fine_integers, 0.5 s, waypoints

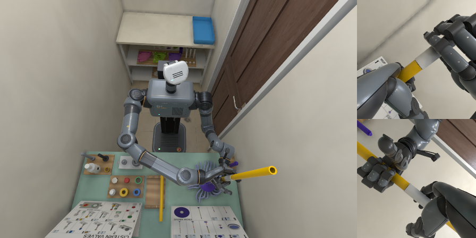R 583 296 1325, 60 80 0, -80 60 0, 49, tips 16 16 124, 27 85 125, 6 78 125, -15 78 121. L 582 239 1218, 56 -83 1, -83 -56 -1, 33, tips 17 9 123, 24 -39 67, 6 -42 65, -13 -38 61. Base. Camera 616 6 2051, -44 5 -90, -1 100 6
58347,29563,132491,-7270,14505,7207,4882,1635,1599,12362,2702,8481,12468,560,7781,12454,-1536,7792,12110,58214,23910,121798,16224,-8686,16438,3318,1660,947,12290,2432,-3873,6746,560,-4168,6535,-1303,-3794,6056,0,0,0

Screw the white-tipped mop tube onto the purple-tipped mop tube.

60389,33531,132402,-7196,14513,7099,4164,1645,1608,12383,2581,7053,12356,560,7753,12448,-1529,7819,12112,58035,24277,121479,16337,-8588,16491,3310,1644,952,12341,2384,-3796,6786,560,-4230,6252,-1293,-4073,5713,-2,0,5
